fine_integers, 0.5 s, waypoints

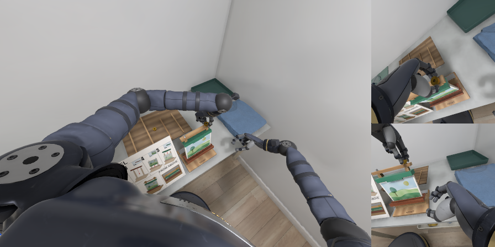R 499 -124 944, -44 62 -64, 82 58 0, 25, tips 16 27 124, 23 68 126, 7 67 125, -10 40 66, -22 39 60. L 516 65 1041, -12 -18 -98, -53 -82 21, 22, tips 14 -29 124, 24 -66 126, 7 -66 126, -10 -40 65, -21 -39 59. Base. Head 22 55. Camera 118 26 1586, 53 22 -82, 38 -93 0
49889,-12445,94361,-10682,-20603,-4945,2543,1552,2685,12426,2337,6750,12570,663,6706,12525,-1009,4009,6563,-2151,3928,5976,51605,6514,104057,28129,-8340,-952,2222,1416,-2871,12436,2405,-6564,12567,655,-6623,12552,-1015,-4034,6545,-2140,-3897,5922,0,0,0,3845,9594

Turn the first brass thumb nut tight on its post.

49861,-12371,94423,-10687,-20613,-4939,2530,1561,2688,12427,2335,6756,12568,661,6711,12522,-1011,4013,6579,-2126,3928,5977,51601,6716,104052,21011,-20450,539,521,1556,-4021,12109,2304,-5904,12331,573,-6186,12291,-1008,-4001,6037,-1991,-4005,5433,4,1,1,3825,9595
